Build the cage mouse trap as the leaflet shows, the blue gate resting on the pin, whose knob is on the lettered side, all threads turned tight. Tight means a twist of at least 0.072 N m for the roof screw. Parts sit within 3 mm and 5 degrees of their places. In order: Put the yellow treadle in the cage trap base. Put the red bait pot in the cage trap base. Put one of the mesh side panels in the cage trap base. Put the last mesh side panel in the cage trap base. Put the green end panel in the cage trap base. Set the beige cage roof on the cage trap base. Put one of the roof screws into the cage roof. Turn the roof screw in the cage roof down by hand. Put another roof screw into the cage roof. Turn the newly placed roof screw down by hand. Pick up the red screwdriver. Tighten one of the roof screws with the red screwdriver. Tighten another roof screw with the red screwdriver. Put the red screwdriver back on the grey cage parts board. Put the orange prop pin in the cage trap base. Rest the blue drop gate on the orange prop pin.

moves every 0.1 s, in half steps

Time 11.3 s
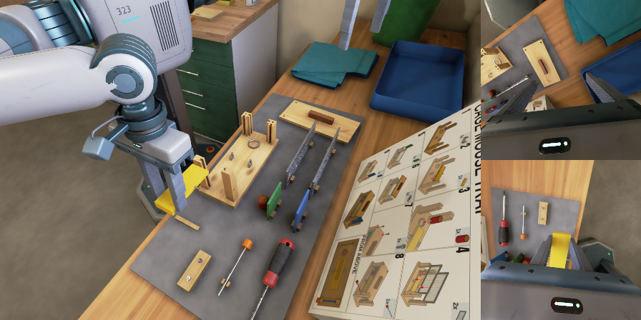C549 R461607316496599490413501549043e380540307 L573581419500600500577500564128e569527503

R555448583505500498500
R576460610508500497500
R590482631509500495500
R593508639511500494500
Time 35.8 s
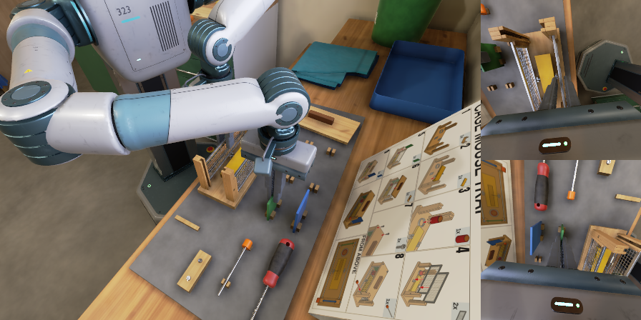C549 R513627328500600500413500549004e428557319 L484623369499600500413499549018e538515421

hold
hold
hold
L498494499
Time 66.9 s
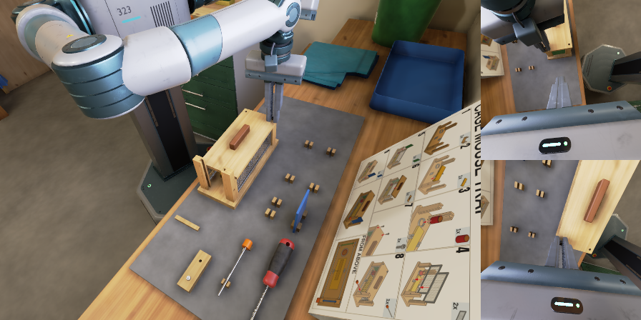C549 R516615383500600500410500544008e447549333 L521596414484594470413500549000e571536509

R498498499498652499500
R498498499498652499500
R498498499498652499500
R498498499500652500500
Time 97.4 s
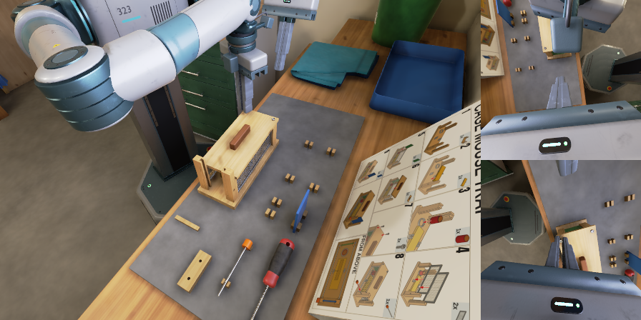C549 R498614393500600500559500419009e442551329 L521596414484594470413500549000e571536509

R496506500500508500500
R496500500500546500500
R496500500500592500500
R496500500500628500500
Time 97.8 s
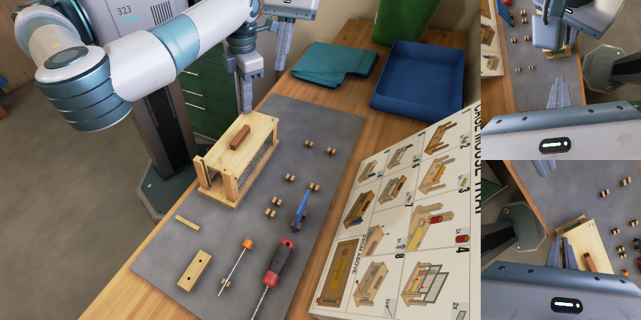C549 R498614393500600499533499406008e442551329 L521596414484594470413500549000e571536509

R496500499500644500500
R496500499500648500500
R496500499500648500500
R496500499500650500500e496484499
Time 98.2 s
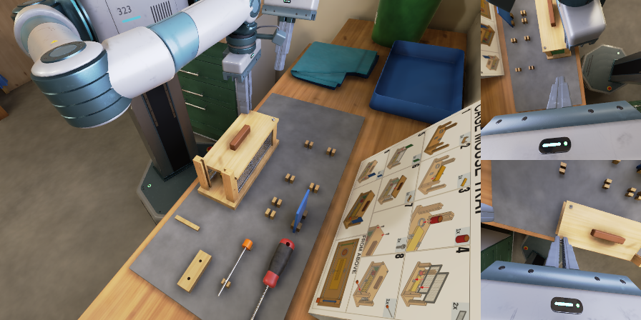C549 R498614393500600500453500412008e442549329 L521596414484594470413500549000e571536509

R496500499500650500500
R496500499500650500500
R496500499500650500500
R496500499500650500500
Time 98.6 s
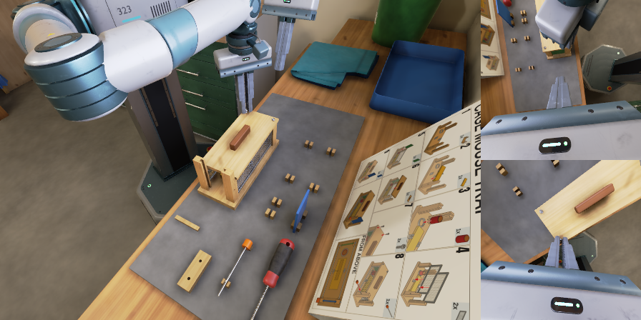C549 R498614393500600500403500477008e441547329 L521596414484594470413500549000e571536509

R494500498500650500500e497482501
R494500498500648500500
R494500498500648500500
R494500498498650499500
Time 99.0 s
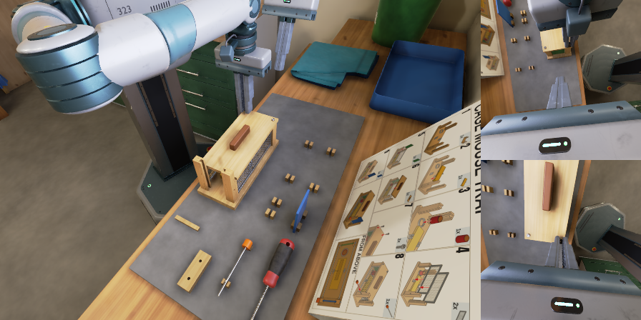C549 R497614393500600500412500548008e441543329 L521596414484594470413500549000e571536509

R496500499497650501500e500476504
R496500500499650502500
R496500500500650500500
R496500500500650500500
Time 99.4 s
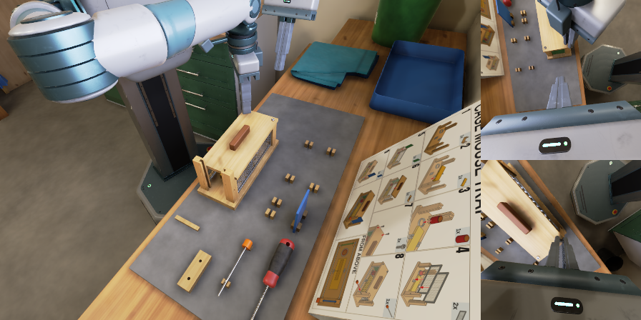C549 R497614393500600500488500599008e441540330 L521596414484594470413500549000e571536509

R496500500500650500500
R496500500500648500500e501470509
R496500500500648500500
R497500501500648500500
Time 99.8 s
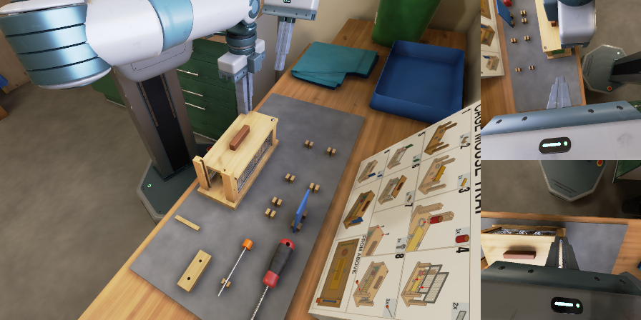C549 R497614392500600500557500582008e440535331 L521596414484594470413500549000e571535509

R497500501500650500500
R497500501499650502500
R497500501500650500500
R497500501500648500500
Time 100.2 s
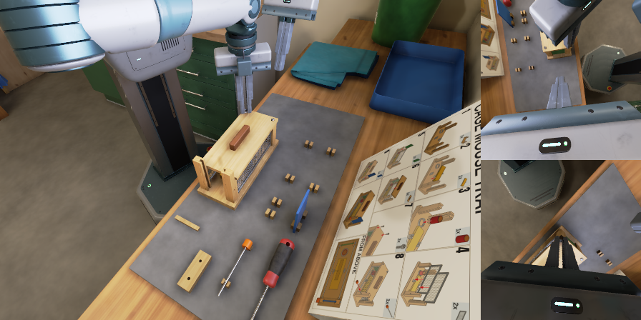C549 R497614392500600500600500501008e440530332 L521596414484594470413500549000e571536509

R499500502500616500500
R499500502500570500500
hold
hold
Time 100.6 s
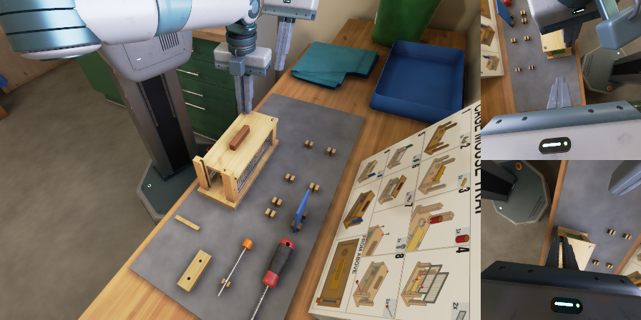C549 R497614392500600500592500461008e440527334 L521596414484594470413500549000e571536509

hold
hold
R499500502500452500510
R499500502500404500506
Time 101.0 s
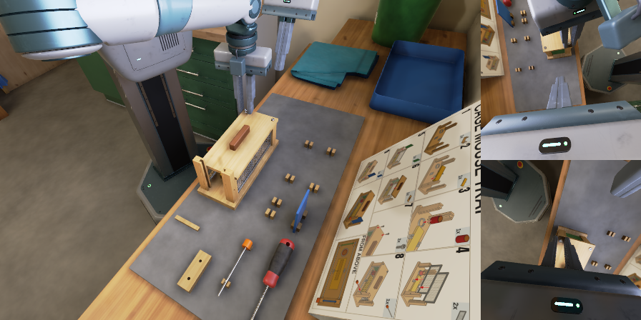C549 R497615393499600499596501471017e440527334 L521596414484594470413500549000e571536509

R497500501500366500500e502530490
R498498499501352498500
R496500499501350498500
R496500500500348500500
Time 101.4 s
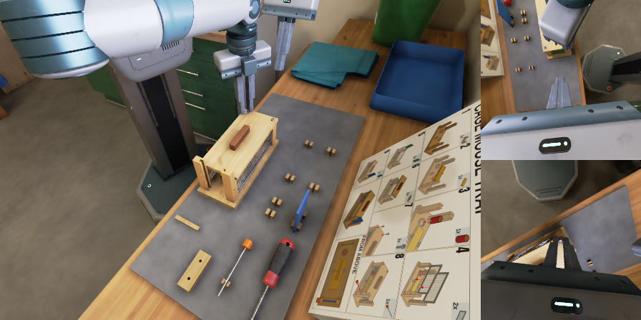C549 R497615393500600500586500550014e440532332 L521596414484594470413500549000e571535509

R497500501500348500500
R497500501500348500500
R497500501500348500500
R498500499500350500500e500526494
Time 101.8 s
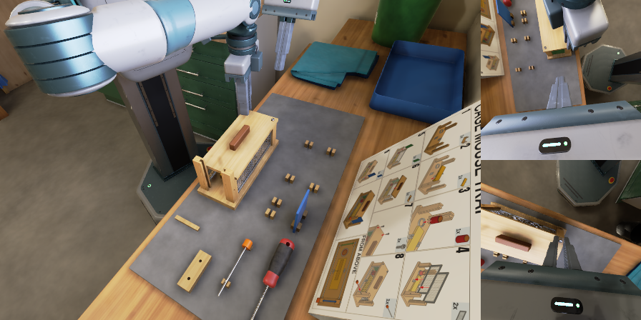C549 R497615393500600499519501598014e441538331 L521596414484594470413500549000e571535509

R498498499500350500500
R498498499500350500500
R496498500500348500500
R496498500500348500500
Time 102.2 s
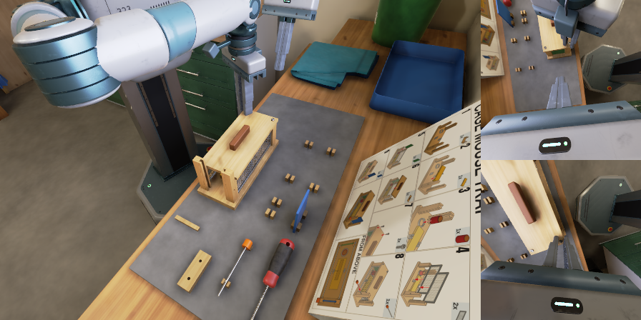C549 R497615393500600499447500585014e441541330 L521596414484594470413500549000e571536509

R497500501500348500500
R498500499500348500500e503518499
R497498501500348500500
R497498501499348502500
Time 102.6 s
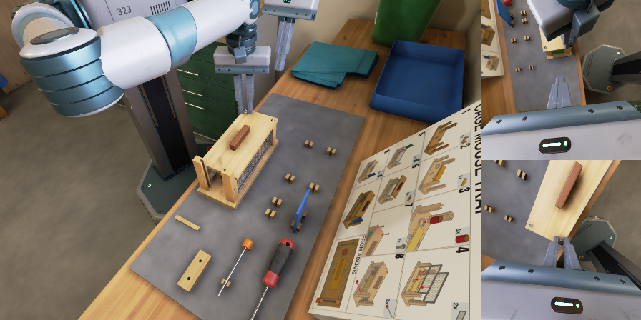C549 R497615393500600500400500505014e441545329 L521596414484594470413500549000e571536509

R496498500499348502500
R498500499500348500500
R498498499500348500500
R498498499500348500500
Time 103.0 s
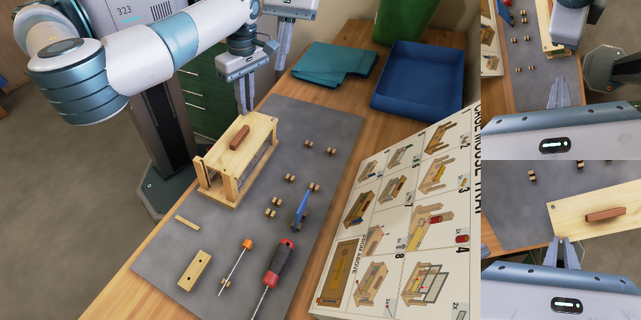C549 R497615392500600500431500428014e441548329 L521596414484594470413500549000e571536509

R497498501500348500500
R497498501500350500500
R497498501500356500500e504514501
R496498500500426500500
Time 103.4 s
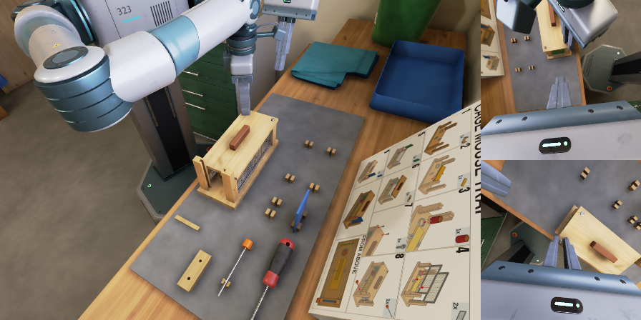C549 R497615393500600500506500400014e442551329 L521596414484594470413500549000e571536509

R497500501500518500486
R497500501500596500500
R497500501500636500500e499482502
R497500501500648500500
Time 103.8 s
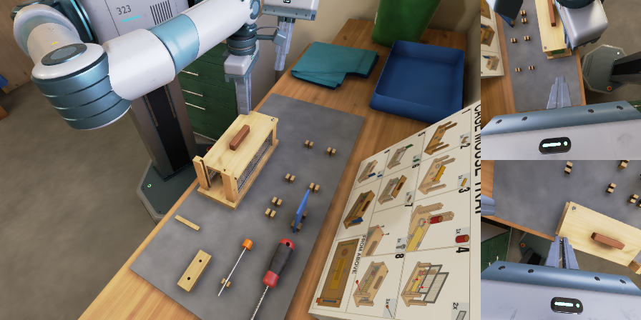C549 R497615393500600500471500404008e442550329 L521596414484594470413500549000e571535509

R497500501500650500500
R497500501500652500500
R497498501500652500500
R497498501498652499500
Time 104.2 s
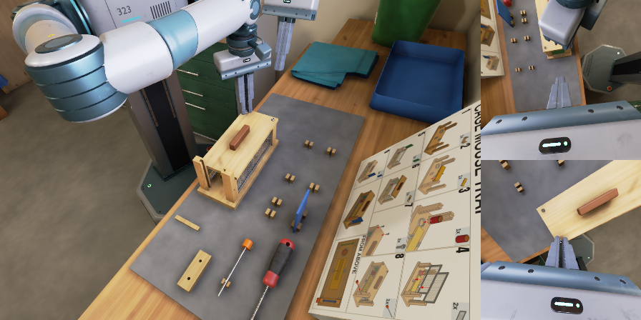C549 R497615393500600500405500469008e441547329 L521596414484594470413500549000e571536509

R497498501498652499500
R497498501498652499500
R497498501501652498500
R497498501501650498500e496478500
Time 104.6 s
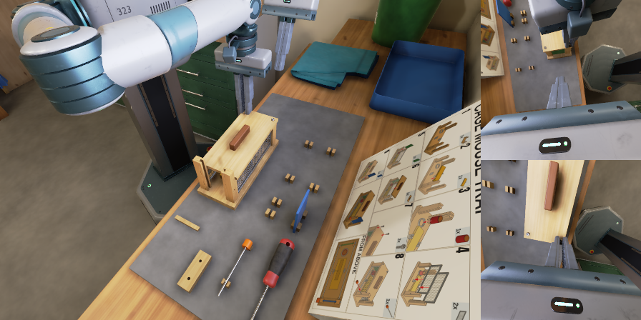C549 R497615393500600499414500552008e441544330 L521596414484594470413500549000e571536509

R497498501501650498500
R497498501500652500500
R497498501498652499500
R498498499498652499500
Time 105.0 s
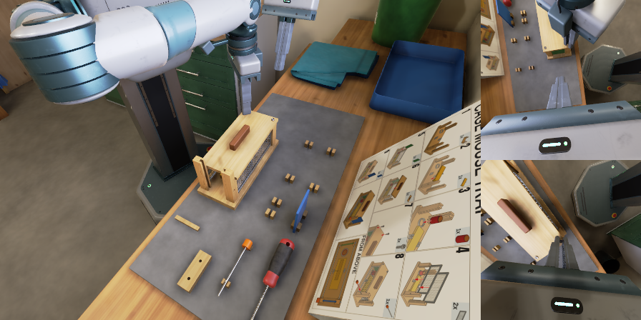C549 R497615393499600500482500598008e441540330 L521596414484594470413500549000e571536509

R498498499498652499500
R498498499500652500500
R498498499499652497500e501472509
R498498499498652499500
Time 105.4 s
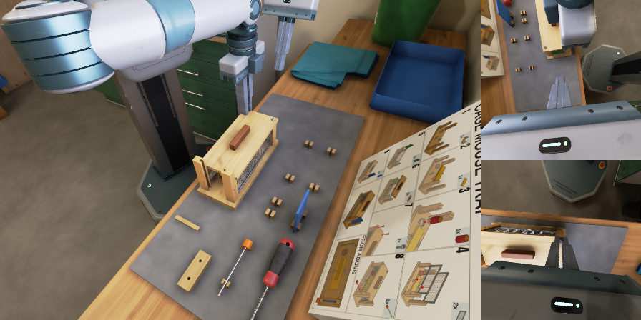C549 R497615393500600500563500578008e441536331 L521596414484594470413500549000e571536509

R497498501498652499500
R497498501500652500500
R497498501498652499500
R497498501498650499500e499462513
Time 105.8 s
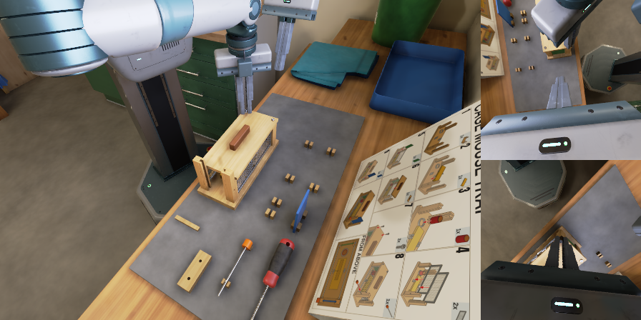C549 R497615393500600500600500504008e440531332 L521596414484594470413500549000e571536509

R497498501498622499500
R497498501500576500500
hold
hold
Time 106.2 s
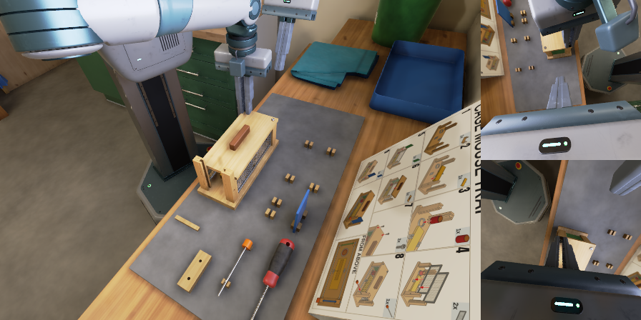C549 R497615393500600499592500461008e440527334 L521596414484594470413500549000e571536509

hold
hold
R497498501500452500510
R497498501500404500506
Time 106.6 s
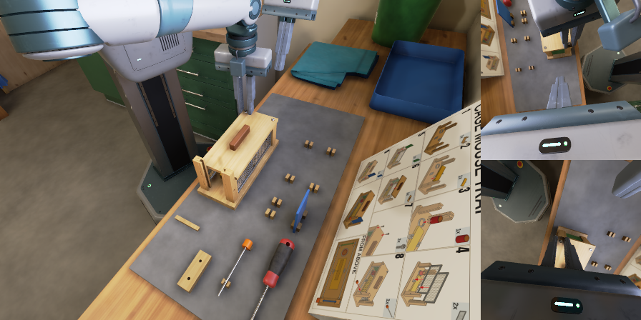C549 R497615393499600499596500472018e440527334 L521596414484594470413500549000e571536509

R498498499500366500500
R498498499500354500500
R496498499500350500500
R497498501502348501500
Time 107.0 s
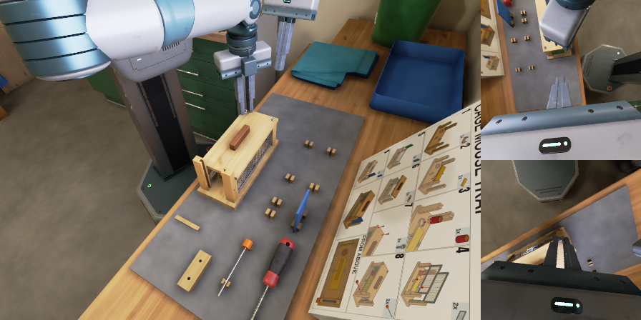C549 R497615393500600499586501550014e441533332 L521596414484594470413500549000e571536509

R497498501502348501500
R497500501500348500500e502526494
R498500499500350500500
R496498499500348500500
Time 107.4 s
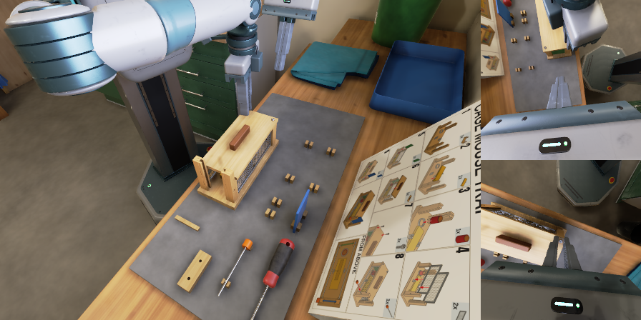C549 R497615393500600499519501598014e441537331 L521596414484594470413500549000e571536509

R497498501500348500500
R497498501502348501500
R497500501502348501500
R498498499500350500500
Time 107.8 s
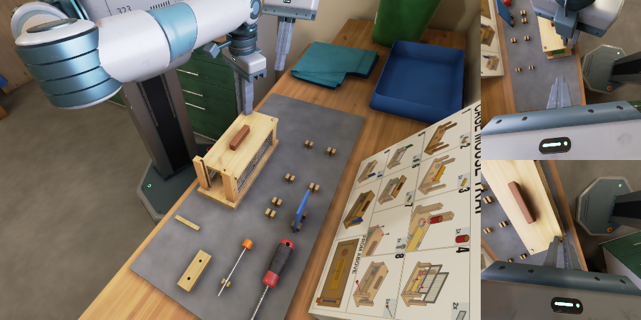C549 R497615393499600500438500579014e441542330 L521596414484594470413500549000e571536509

R496498499500348500500e500520496
R496498500500348500500
R497498501500348500500
R497498501500350500500
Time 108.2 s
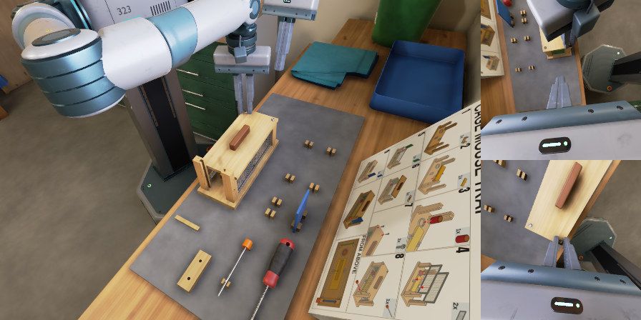C549 R497615393500600499401500516014e441545329 L521596414484594470413500549000e571536509

R497500501500350500500
R497498501500348500500
R498498499500348500500
R498498499500348500500e504516501
